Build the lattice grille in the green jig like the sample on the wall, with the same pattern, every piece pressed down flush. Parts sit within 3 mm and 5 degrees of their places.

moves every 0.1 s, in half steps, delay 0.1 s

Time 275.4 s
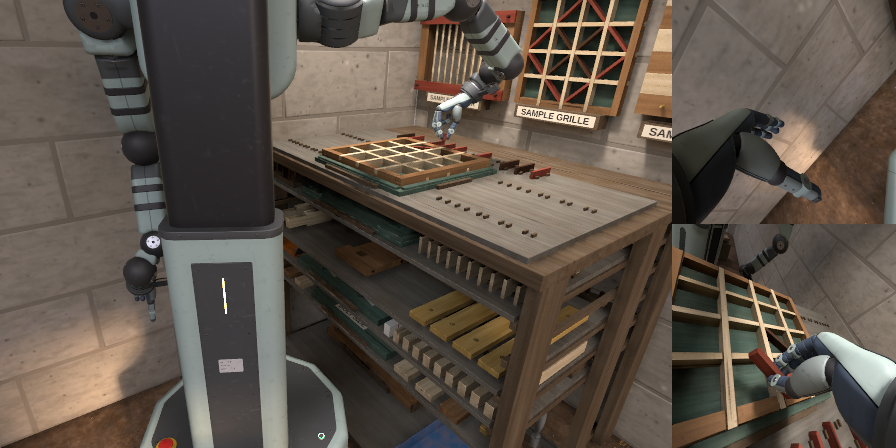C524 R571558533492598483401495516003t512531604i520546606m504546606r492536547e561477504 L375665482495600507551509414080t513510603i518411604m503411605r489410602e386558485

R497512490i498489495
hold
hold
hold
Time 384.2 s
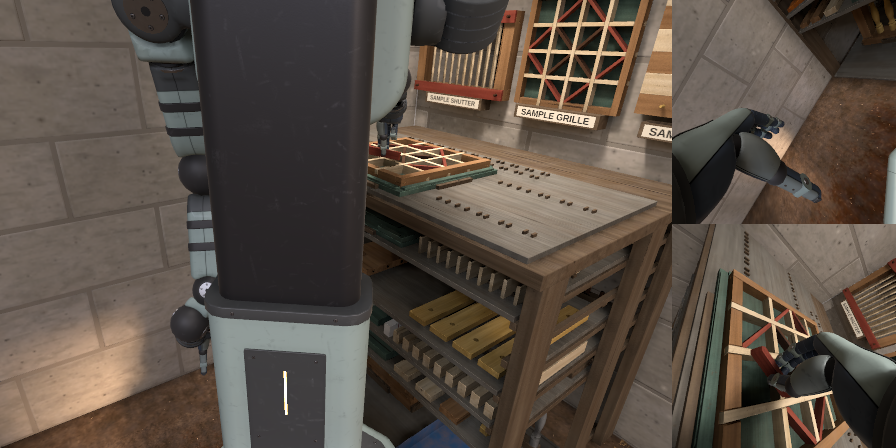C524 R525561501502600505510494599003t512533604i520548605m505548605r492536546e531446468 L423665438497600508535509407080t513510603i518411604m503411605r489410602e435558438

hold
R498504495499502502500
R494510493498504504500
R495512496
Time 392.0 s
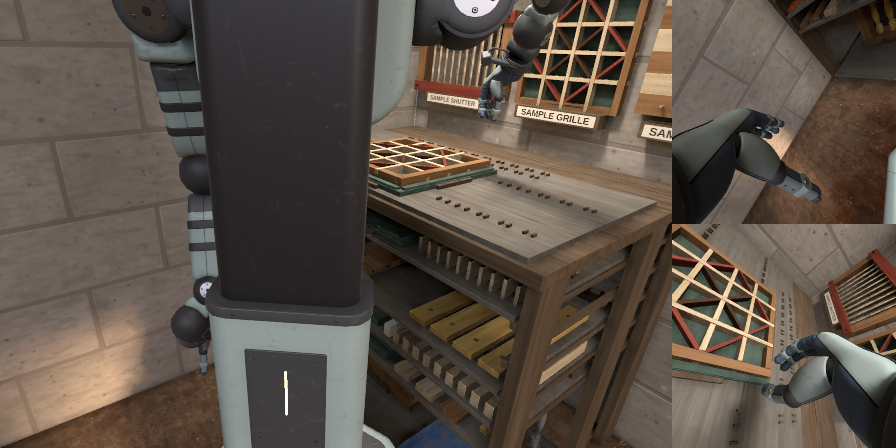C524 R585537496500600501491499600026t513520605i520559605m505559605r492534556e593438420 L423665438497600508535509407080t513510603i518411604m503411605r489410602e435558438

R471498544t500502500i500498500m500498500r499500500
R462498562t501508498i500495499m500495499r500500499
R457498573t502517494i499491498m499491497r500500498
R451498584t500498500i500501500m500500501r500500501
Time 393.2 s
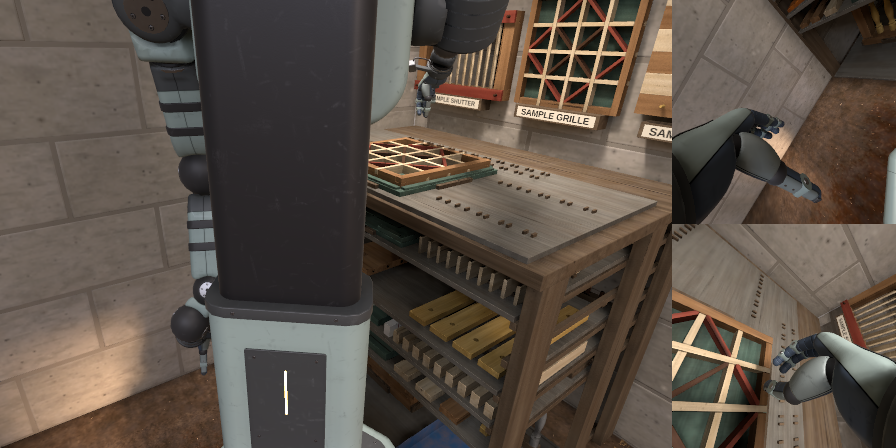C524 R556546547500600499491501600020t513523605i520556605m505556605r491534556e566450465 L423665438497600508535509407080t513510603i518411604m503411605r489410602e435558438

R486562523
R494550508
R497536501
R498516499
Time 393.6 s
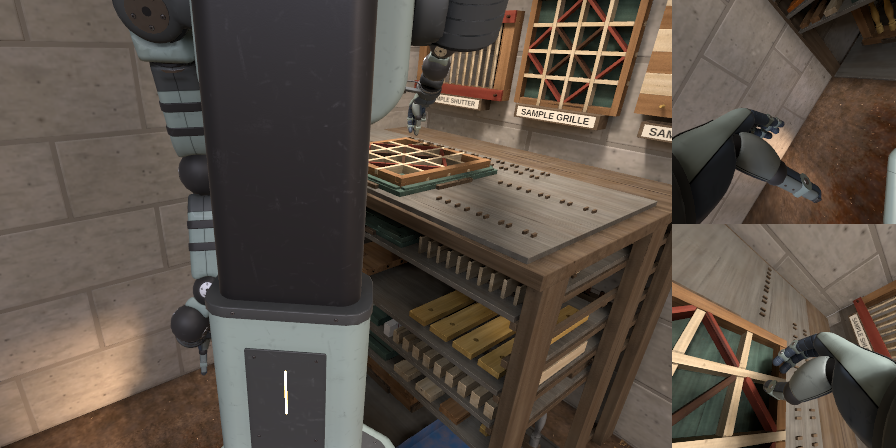C524 R554559552500600500491500600020t513523605i520556605m505556605r491534556e562463473 L423665438497600508535509407080t513510603i518411604m503411605r489410602e435558438

hold
R499498497
hold
R501498498
R503498499502500501500
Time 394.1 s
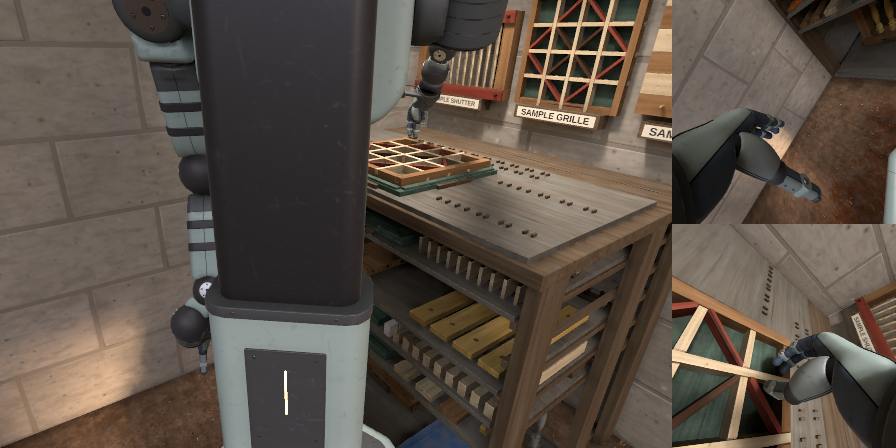C524 R553560552500600500491500600020t513523605i520556605m505556605r491534556e562465474 L423665438497600508535509407080t513510603i518411604m503411605r489410602e435558438

R503502497
R503508497
R501512498
R499512497
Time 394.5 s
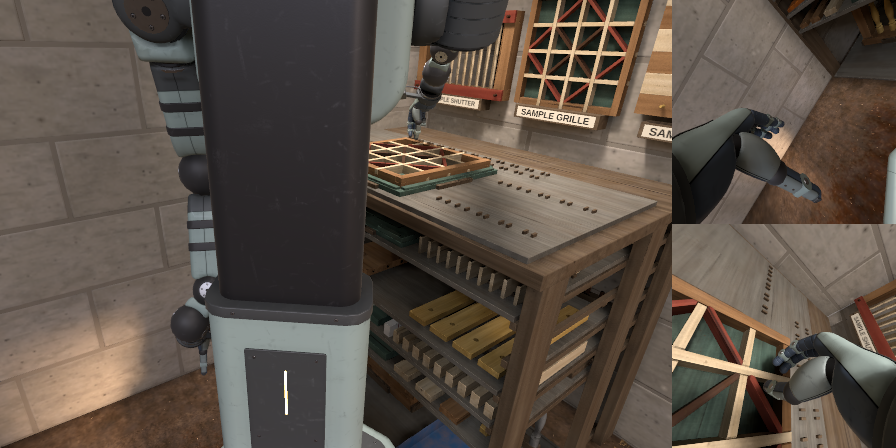C524 R554561552500600501491499600020t513523605i520556605m505556605r491534556e562465474 L423665438497600508535509407080t513510603i518411604m503411605r489410602e435558438

R499512497
R499510497502500501500
R499510497
hold
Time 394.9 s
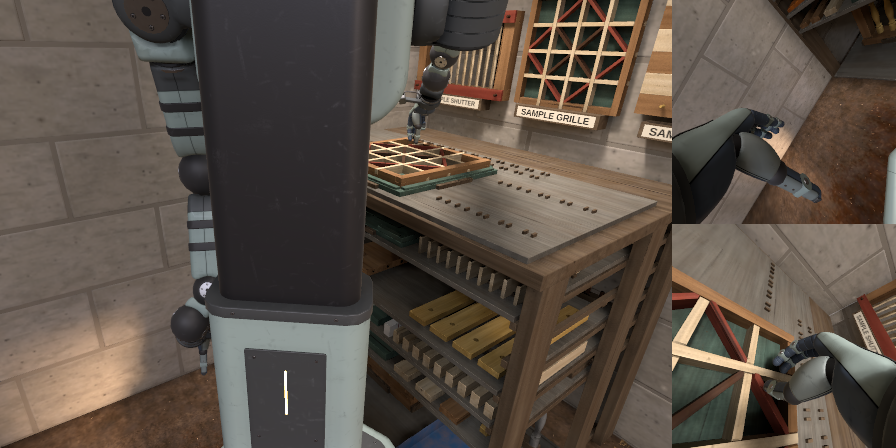C524 R554564552500600501491499600020t513523605i520556605m505556605r491534556e562467474 L423665438497600508535509407080t513510603i518411604m503411605r489410602e435558438

hold
R499506497
R499508497
hold
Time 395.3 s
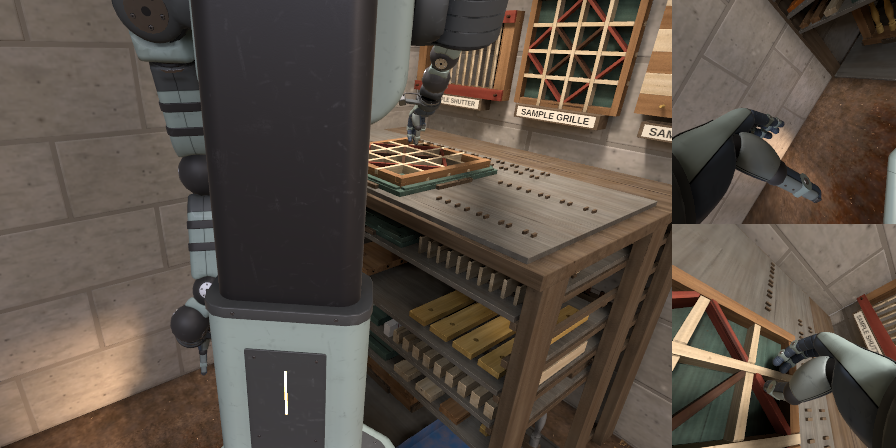C524 R554565552500600501491499600020t513523605i520556605m505556605r491534556e562468475 L423665438497600508535509407080t513510603i518411604m503411605r489410602e435558438

hold
hold
R501494498
R496486498
R478482502500500500500
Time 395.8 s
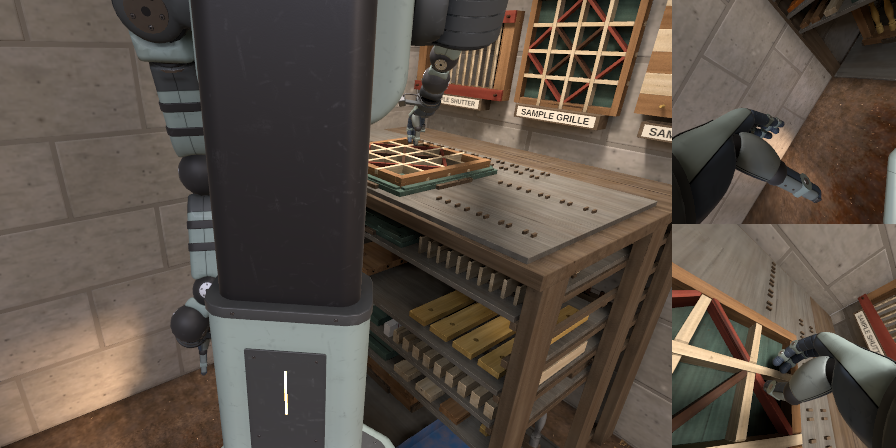C524 R554565552500600501491499600020t513523605i520556605m505556605r491534556e562468475 L423665438497600508535509407080t513510603i518411604m503411605r489410602e435558438

R455484503
R434490508
R422494511
R425498510
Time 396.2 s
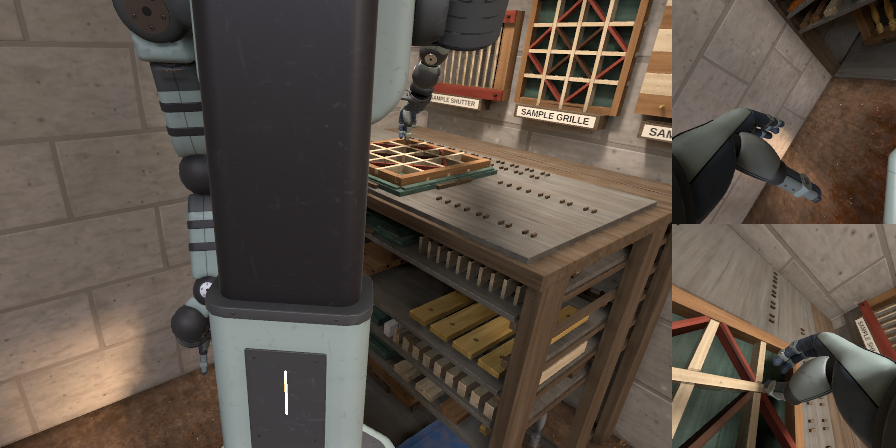C524 R545562553499600501491499600020t513523605i520556605m505556605r491534556e557466476 L423665438497600508535509407080t513510603i518411604m503411605r489410602e435558438

R436500508
R452500506
R469502502
R483504499
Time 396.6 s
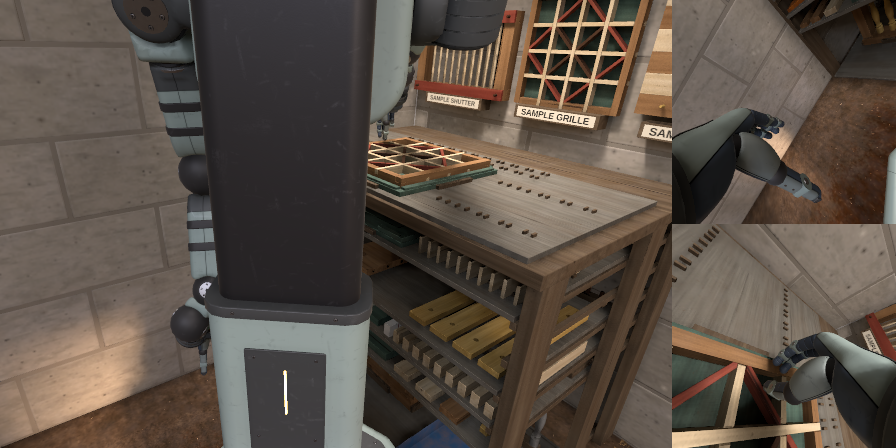C524 R531562556499600501491499600020t513523605i520556605m505556605r491534556e548468478 L423665438497600508535509407080t513510603i518411604m503411605r489410602e435558438

R494508498
R501512498
R501512498
R500506500
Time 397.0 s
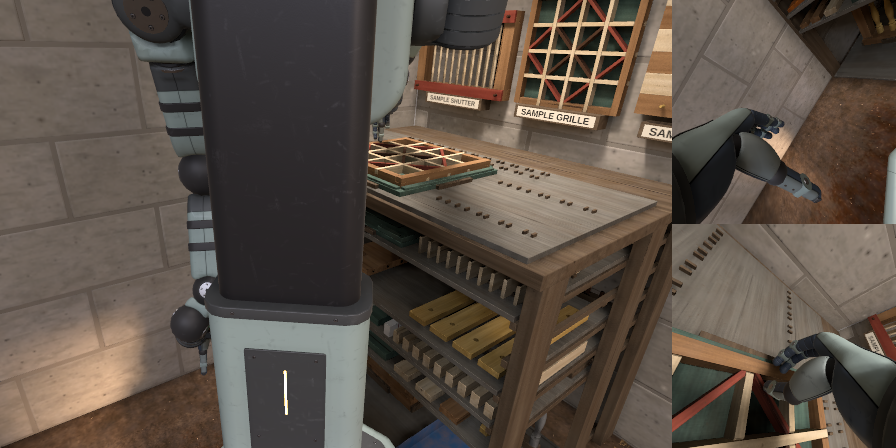C524 R529565556499600501491499600020t513523605i520556605m505556605r491534556e547470479 L423665438497600508535509407080t513510603i518411604m503411605r489410602e435558438

hold
hold
R502490496
R502478496t500500499i500501500m500501500
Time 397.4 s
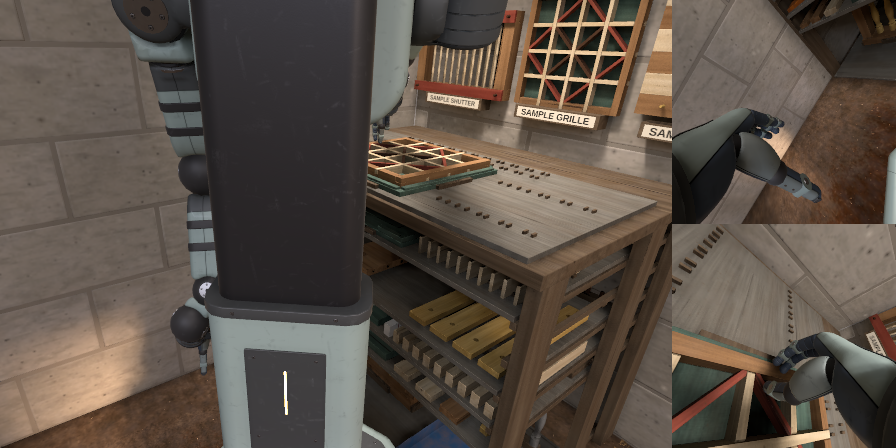C524 R529565556499600501491499600021t512522605i520556605m505556605r491534556e546471479 L423665438497600508535509407080t513510603i518411604m503411605r489410602e435558438

R501458498t500496500i500505500m500505500
R504442495500498500500t500495500
R517424490500494500500
R535418484500488500500
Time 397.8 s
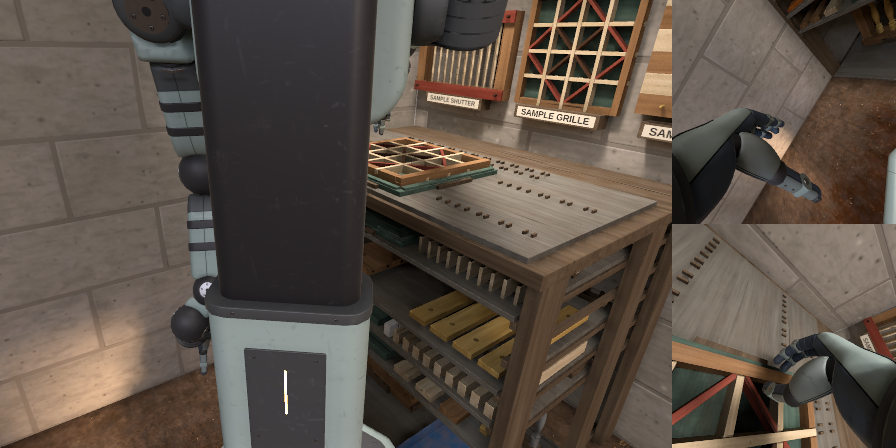C524 R529557556499600501490499600027t512520604i520559605m505560605r491534556e547464477 L423665438497600508535508407080t513510603i518411604m503411605r489410602e435558438

R559426477500480500500e559452466
R579440470500474500500
R592458466498468499500
R597472464498466499500
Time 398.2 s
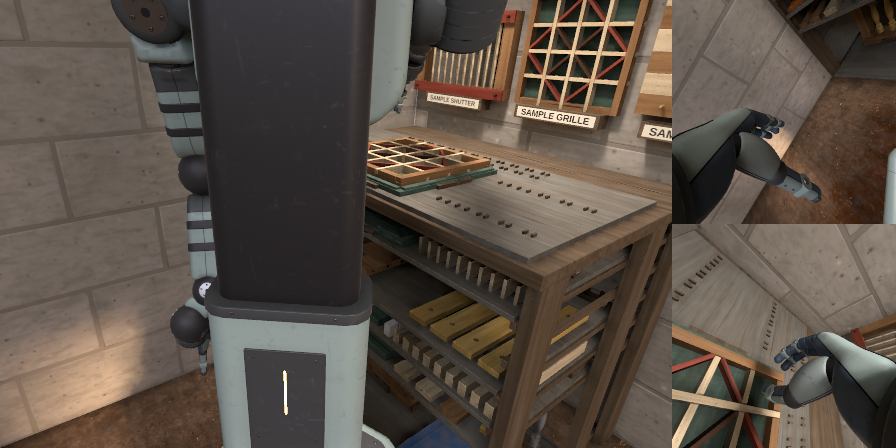C524 R541541551500600501476499597030t512518604i520561605m505561605r491534556e559452469 L423665438497600508535508407080t513510603i518411604m503411605r489410602e435558438

R599484463499466502500
R599490463499464502500
R599496463498464499500
R599498463498464499500
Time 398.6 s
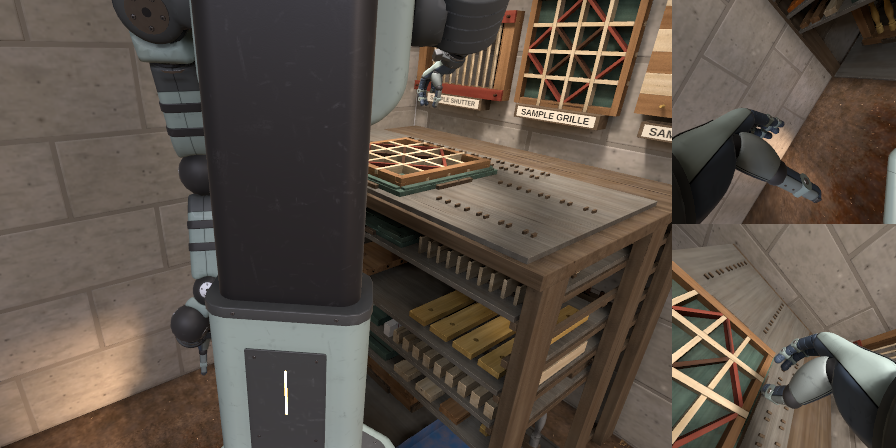C524 R563537543499600501451499587030t512518604i520561605m505561605r491534556e575452461 L423665438497600508535509407080t513510603i518411604m503411605r489410602e435558438

R592498464500466500500
R582498469500470500500
R569498474500476500500
R554498479500480500500
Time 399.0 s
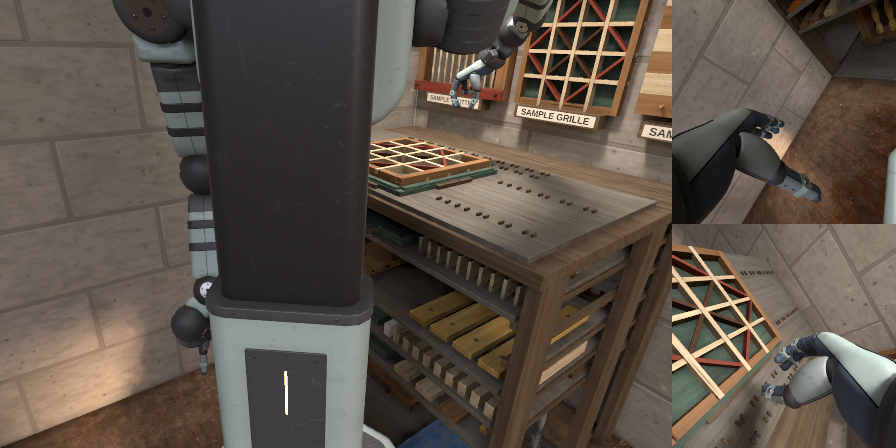C524 R584537536500600500431500572030t512518604i520561605m505561605r491534556e585459457 L423665438497600508535509407080t513510603i518411604m503411605r489410602e435558438

R535498484500486500500
R519498491500492500500
R507498494
hold
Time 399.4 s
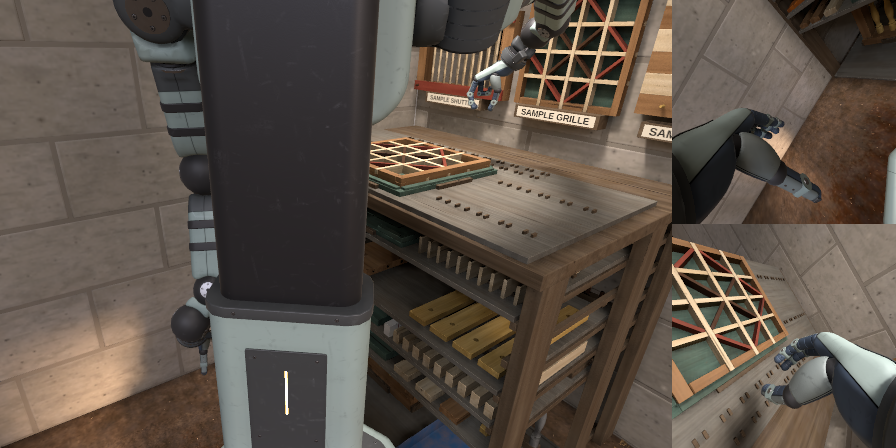C524 R594537532500600500423500564030t512518604i520561605m505561605r491534556e589465456 L423665438497600508535509407080t513510603i518411604m503411605r489410602e435558438

hold
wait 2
R496496498
hold
hold
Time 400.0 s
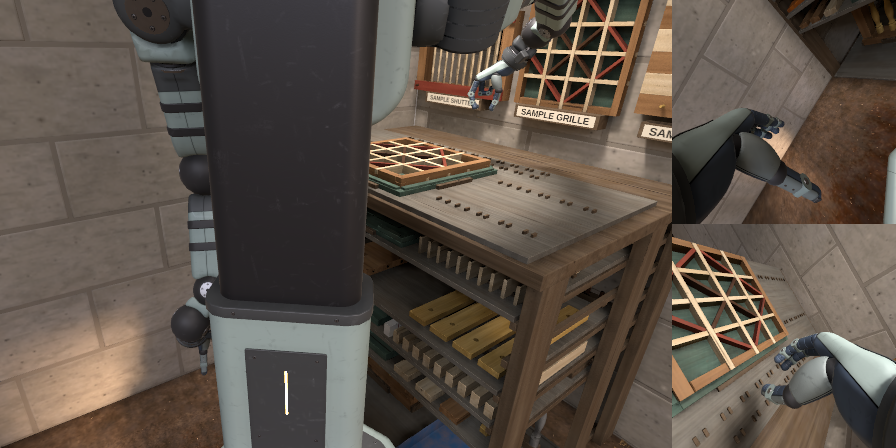C524 R594537532500600500423500564030t512518604i520561605m505561605r491534556e590465456 L423665438497600508535509407080t513510603i518411604m503411605r489410602e435558438

hold
hold
hold
hold
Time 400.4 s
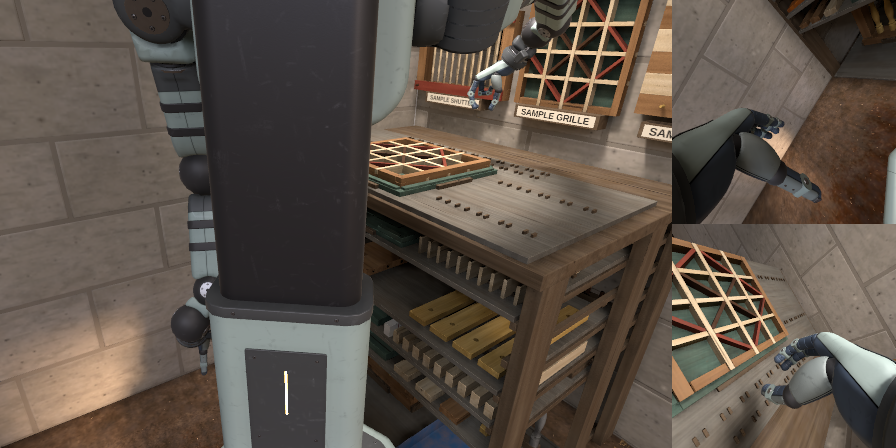C524 R594537532500600500423500564030t512518604i520561605m505561605r491534556e589465456 L423665438497600508535509407080t513510603i518411604m503411605r489410602e435558438

hold
hold
hold
hold
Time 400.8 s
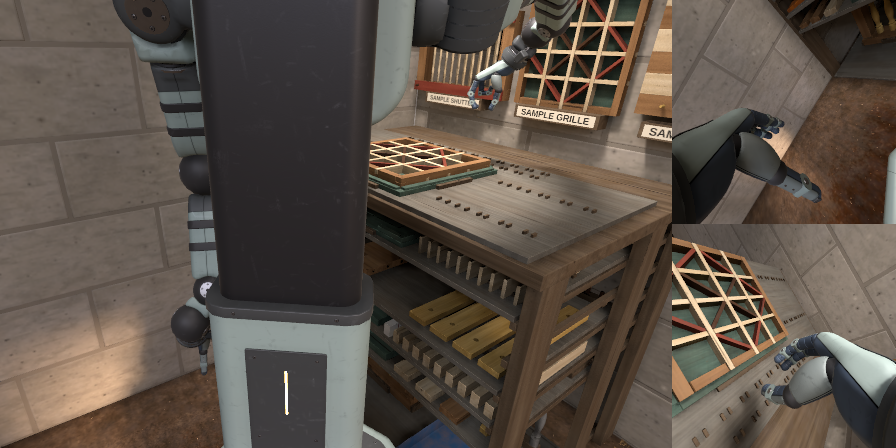C524 R594537532500600500423500564030t512518604i520561605m505561605r491534556e589465456 L423665438497600508535509407080t513510603i518411604m503411605r489410602e435558438

done
